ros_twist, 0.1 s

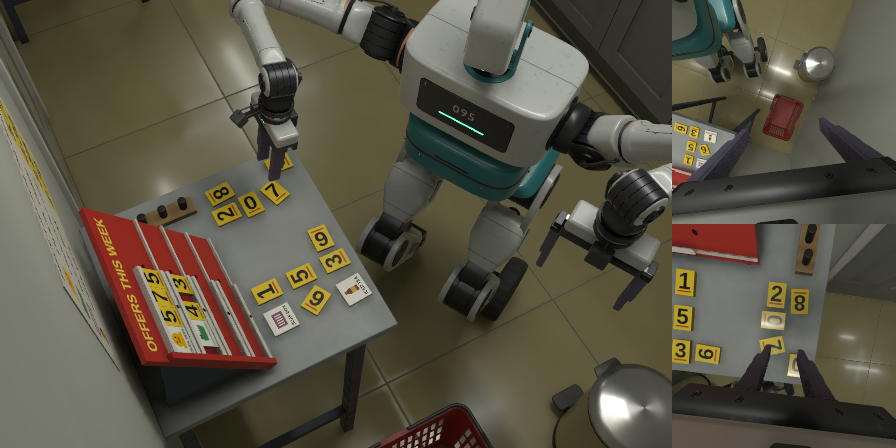R 365 -319 75, 13 -6 -99, -49 -87 -1, 48. L 376 339 311, 0 0 -100, 0 100 0, 128. Camera 1073 293 1464, -42 -26 -87, -56 83 2

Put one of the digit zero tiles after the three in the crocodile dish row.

right_twist: {linear: {x: -0.132, y: -0.029, z: -0.049}, angular: {x: 0.17, y: 0.31, z: -0.02}}
right_gripper: {position: 0.048}
left_twist: {linear: {x: 0.000, y: 0.000, z: 0.000}, angular: {x: 0.00, y: 0.00, z: 0.00}}
left_gripper: {position: 0.128}
